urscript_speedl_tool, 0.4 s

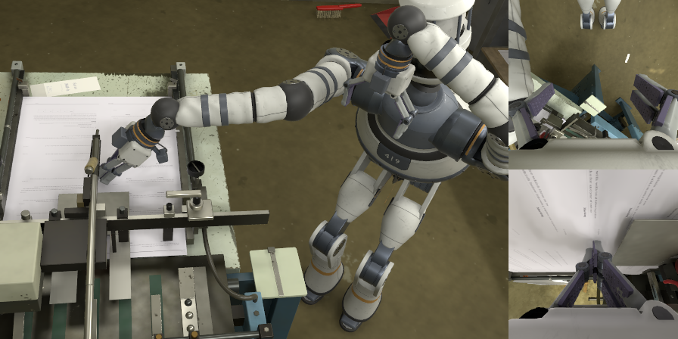R -214 1024 912, -61 79 -10, 16 -1 -99, 0. L 355 794 932, 0 100 0, 81 0 -59, 120. Camera 1863, 9 72 68, 99 -13 0

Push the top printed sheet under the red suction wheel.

speedl(in_tool([-0.005, 0.003, -0.004, 0.00, 0.00, 0.00]), a=5) # right
rq_move(254) # right
speedl(in_tool([0.000, 0.000, 0.000, 0.00, 0.00, 0.00]), a=5) # left
rq_move(0) # left
